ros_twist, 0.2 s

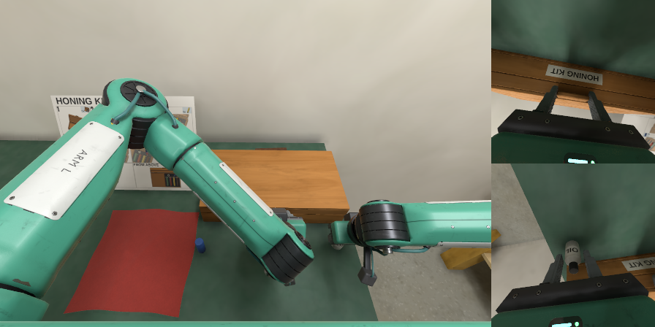R 387 -256 842, 28 -1 -96, 1 100 0, 41. L 435 -79 882, 74 -2 -67, 2 100 -1, 60. Base. Head 0 48. Camera 133 -3 1435, 66 0 -75, 0 -100 0

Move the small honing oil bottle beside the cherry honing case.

right_twist: {linear: {x: -0.001, y: 0.000, z: 0.000}, angular: {x: 0.00, y: 0.02, z: 0.00}}
right_gripper: {position: 0.055}
left_twist: {linear: {x: 0.000, y: 0.000, z: 0.000}, angular: {x: 0.00, y: 0.00, z: 0.00}}
left_gripper: {position: 0.055}
cmd_vel: {linear: {x: 0.000, y: 0.000}, angular: {z: 0.00}}
head: {pan: 0.00, tilt: 0.00}
